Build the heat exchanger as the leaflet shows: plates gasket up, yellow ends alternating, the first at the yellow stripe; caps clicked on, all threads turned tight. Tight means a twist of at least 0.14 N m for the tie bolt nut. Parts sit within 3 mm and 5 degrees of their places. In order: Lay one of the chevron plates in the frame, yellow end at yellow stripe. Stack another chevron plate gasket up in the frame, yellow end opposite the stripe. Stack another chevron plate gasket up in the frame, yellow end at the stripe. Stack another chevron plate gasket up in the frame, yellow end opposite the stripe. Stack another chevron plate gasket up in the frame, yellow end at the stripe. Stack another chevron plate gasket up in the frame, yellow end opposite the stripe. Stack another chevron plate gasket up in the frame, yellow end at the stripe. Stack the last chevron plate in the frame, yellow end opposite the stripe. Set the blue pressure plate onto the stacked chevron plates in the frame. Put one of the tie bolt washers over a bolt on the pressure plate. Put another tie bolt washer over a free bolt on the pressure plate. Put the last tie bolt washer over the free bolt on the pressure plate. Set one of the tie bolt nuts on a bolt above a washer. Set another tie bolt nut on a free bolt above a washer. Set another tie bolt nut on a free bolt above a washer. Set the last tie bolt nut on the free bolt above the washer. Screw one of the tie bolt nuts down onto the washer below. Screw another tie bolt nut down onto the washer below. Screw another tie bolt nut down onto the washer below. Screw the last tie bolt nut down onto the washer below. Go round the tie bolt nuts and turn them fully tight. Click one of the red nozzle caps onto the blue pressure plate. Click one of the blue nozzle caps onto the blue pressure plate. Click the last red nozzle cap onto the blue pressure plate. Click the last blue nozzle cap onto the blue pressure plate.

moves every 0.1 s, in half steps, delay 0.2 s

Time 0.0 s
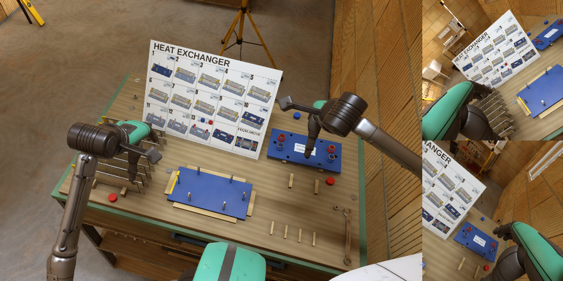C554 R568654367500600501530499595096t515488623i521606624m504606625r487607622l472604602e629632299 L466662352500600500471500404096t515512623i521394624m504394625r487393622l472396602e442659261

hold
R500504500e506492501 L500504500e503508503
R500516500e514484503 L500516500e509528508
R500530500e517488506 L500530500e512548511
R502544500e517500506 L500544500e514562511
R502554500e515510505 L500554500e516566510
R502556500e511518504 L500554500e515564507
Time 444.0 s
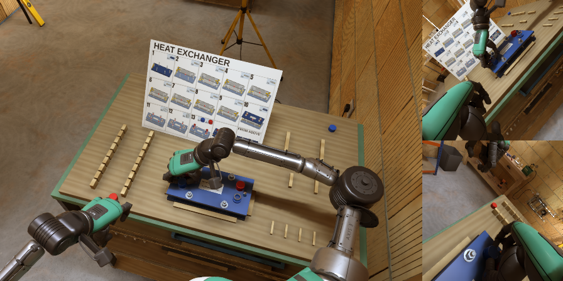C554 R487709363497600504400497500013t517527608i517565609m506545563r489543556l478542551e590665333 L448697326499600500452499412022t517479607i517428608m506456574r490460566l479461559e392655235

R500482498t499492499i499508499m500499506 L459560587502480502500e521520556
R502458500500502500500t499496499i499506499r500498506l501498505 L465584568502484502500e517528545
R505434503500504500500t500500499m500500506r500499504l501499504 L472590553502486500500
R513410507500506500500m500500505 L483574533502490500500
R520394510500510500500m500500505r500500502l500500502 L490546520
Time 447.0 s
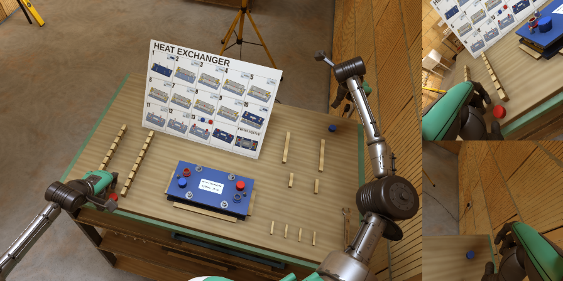C554 R614687423500600499582501557022t517521606i516573608m506544574r490540566l479539559e601660326 L436719353499600500472500404022t517478606i517427608m506456574r490460566l479461559e398663251

R513616505500508500500
R509588504502504500500
R505556503502502500500
R502526500500502500500 L500498498
hold
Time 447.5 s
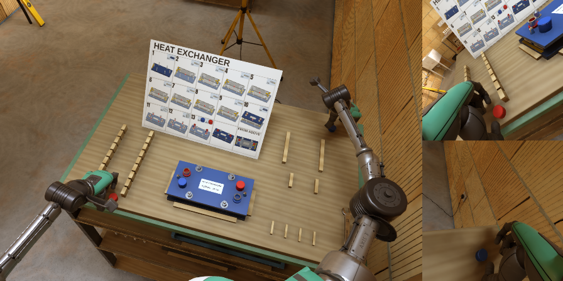C554 R618715425501600499586499551022t517521606i516573608m506544574r490540566l479539559e601667327 L436719353499600500472500404022t517478606i517427608m506456574r490460566l479461559e398663251

hold
hold
R500504500 L504504501
R500512500502500500500 L507508504
R500520500 L507518504
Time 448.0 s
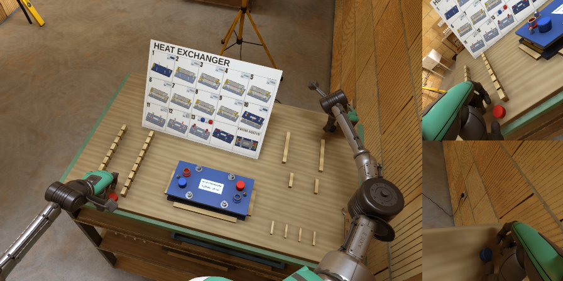C554 R618717425501600499586500550022t517521606i516573608m506544574r490540566l479539559e601667327 L436719353499600500472500404022t517478606i517427608m506456574r490460566l479461559e398663251

R500522500502500502500t500503500i500497499e503498497 L506522501t500497500i500503500
R500518500t501505500i501494500 L502520500t501495500i501505500
R500510500 L500514500i501505500
Rt500503500i500495500 L500506500t500497500i501505500
Ri501495500 Li501505500
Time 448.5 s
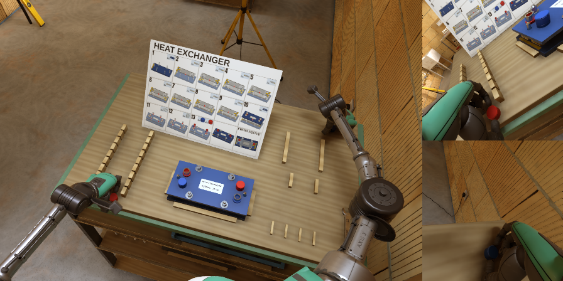C554 R618722425500600500586500550016t517525606i517568608m506544574r490540566l479539559e601668327 L438724354499600500472500404016t517475606i517432608m506456574r490460566l479461559e398665252

Rt500501500i501495500 Lt500499500i500505500
Rt501502500i501495500 Lt500498500i500505500
R498490500t500499499i500499499 L500494500t500500499i500501499
R496478499500498500500t500502499i500498498m500500499r500500499l500500499 L500486500t500498499i501503498m500500498r500500498l500500499
R487454493500492500500t500505498i501496497m500500497r500500497l500500497 L503462505500494500500t500495498i501505497m500500497r500500497l501500497
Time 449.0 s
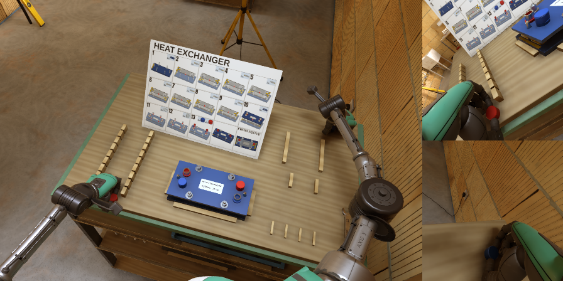C554 R618723425500600500586500550012t518527607i518563608m506544574r490540566l479539559e601668327 L438724354499600500472500404012t517473607i518437608m506456574r490460566l479461559e398665252

R474432486500484500500t500506498i501495498l501500497 L508438510500486500500m500500497
R456414478500472500500t500506498i501494498m500500497r500500497 L520414523500472500500t501494498i501507498m500500497r500500497l501499497e520452523
R441408469500462500500m500500497r500500497l501501498 L530404533500458500500m500500497r500500497l500500498e533440536
R425420459500452500500i501493497m500500497l501500498 L541416550500440500500i501507497m500500497r500500497l500500498e554440554
R410444452498442502500m500500497r500500497l500500498 L548446561498426500500t500495498m500500497r500500497l500500498e580450576
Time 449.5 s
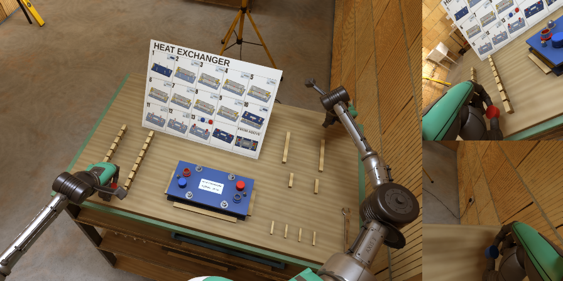C554 R611707422500600501578499563010t517529606i518564608m506544571r490540563l479539556e606665323 L440709357499600500487500401010t518472606i518436608m506456570r490460562l479460556e400659254

R397464445498432502500m500500497r500501497l500500498 L556478573500414500500
R388478439498428502500 L557502576500408502500m500500497r500499497l500499498
R385482435498426502500m500500497r500501498l500501498 L548514561500424502500
R386484433497424503500 L534516542502446502500m500500497l500499498e600528556
R384484432497424503500m500500497r500501498l500501498 L516514520502470502500m500499498r499499499e556524526
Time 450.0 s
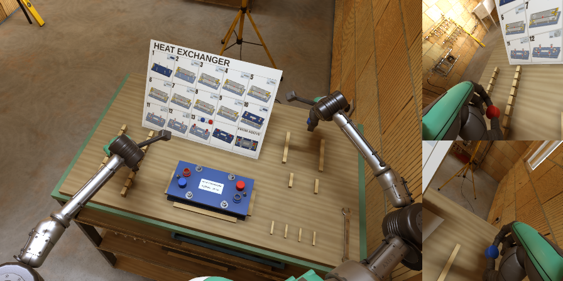C554 R582694407501600501526499597010t517529606i518564608m506544566r490541558l478540553e617664310 L455701375500600498559499419010t518471607i518437608m506456565r491459558l479459553e430650278

R379486433498424502500 Le520514510
R378494439500424502500
R377504445499424504500m500501499r500501499 Lt499495497m500500499r500499499l500499499
R376512449497424503500
R375516453498424502500
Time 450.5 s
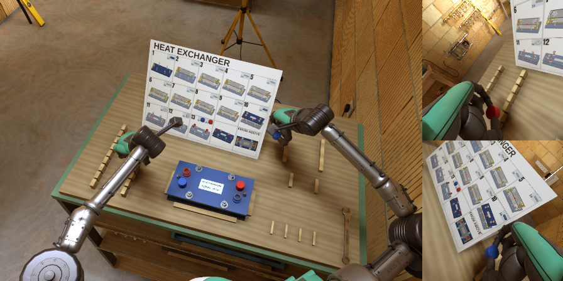C554 R551692391500600501459499591010t517529606i518564608m506544563r490542556l478541551e618665308 L457703378499600499569500428011t518471607i518436608m506455563r490458557l478459551e437654282

R373520454498426502500
R373520452498426502500e456490554
R376520451497426503500e447490556
R377518451499426504500 L500498500
R387524453500432502500 L500500500
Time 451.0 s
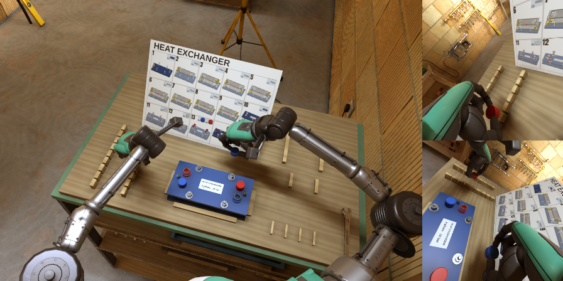C554 R519696379500600500411500546010t517529606i518564608m506545562r490542556l478541551e608663321 L457703378499600499569500428010t517471607i518436608m506455562r490458556l478458551e437653282

R400524460500440502500
R431520471498458502500
R459514481498474502500
R484506490
hold
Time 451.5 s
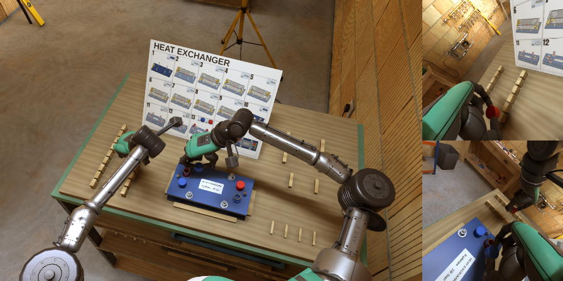C554 R497702370500600500400500501010t517529606i518564608m506545562r490542556l478541551e593663332 L457703378499600499569500428010t517471607i518436608m506455562r490458556l478458551e437654282

R500498500
hold
B500500499
B496504490
B489510473
B481517454
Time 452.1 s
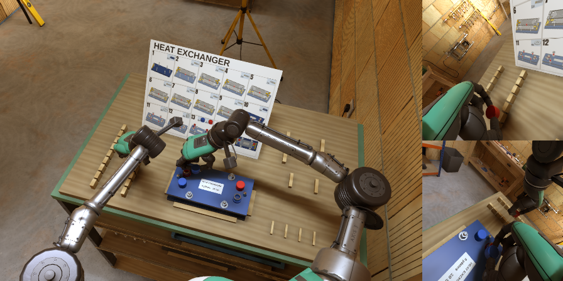C554 R497702369500600499400500500010t517529606i518564608m506545562r490542556l478541551e594664331 L457703378499600499569500427010t517471607i518436608m506455562r490458556l478458551e438654282

B476521442
B475523438
B477521442
B481517452
B488511469
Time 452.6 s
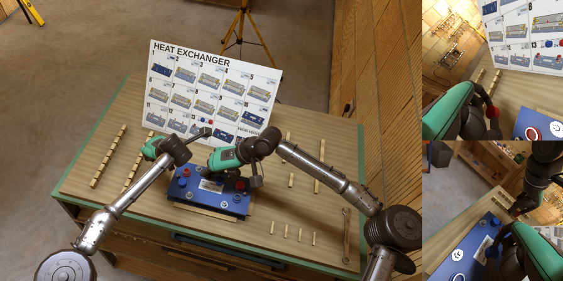C554 R517701358500600500401500516010t517529606i518564608m506545562r490542556l478541551e606664306 L479703373499600499556500417010t517471607i518436608m506455562r490458556l478458551e444654281

hold
hold
hold
hold
hold
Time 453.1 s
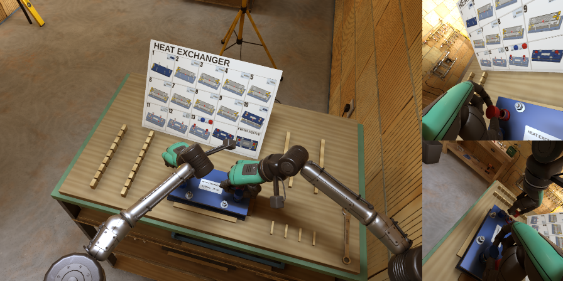C554 R527702350500600500403500526010t517529606i518564608m506545562r490542556l478541551e611664289 L491703369499600500548500412010t517471607i518436608m506455562r490458556l478458551e448654281

L499496496500500498500
hold
hold
hold
hold
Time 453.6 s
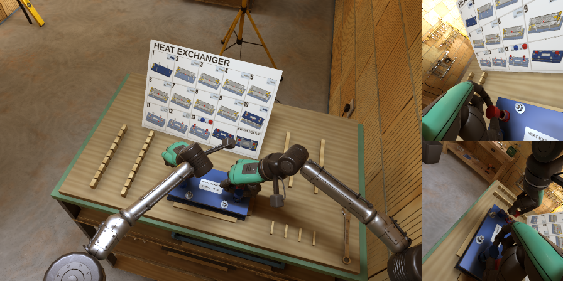C554 R527702350500600500403500526010t517529606i518564608m506545562r490542556l478541551e611664289 L491703369500600499548500412010t517471607i518436608m506455562r490458556l478458551e447654281

R500504500502500500500 L500504498
R500510502503500503500 L502510498502500502500
R500518502503500503500 L504520501e502520502
R500520502503500503500 L504524501502500502500e501526504
R500520502504500501500 L502524500502500502500e501524504
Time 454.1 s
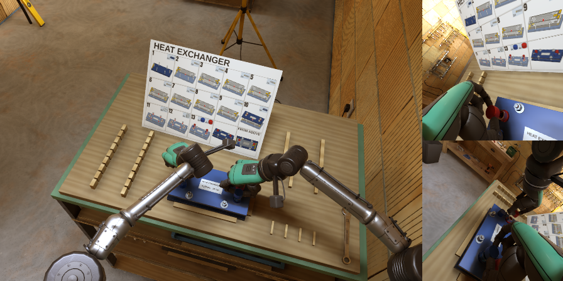C554 R527703351499600501403498526010t517529606i518564608m506545562r490542556l478541551e612664289 L492704369499600500548500412010t517471607i518436608m506455562r490458556l478458551e448655281

R500516502 L502516500e502518502
R500510500 L502510500e500514500
L500506500e502512502
R500502498
hold
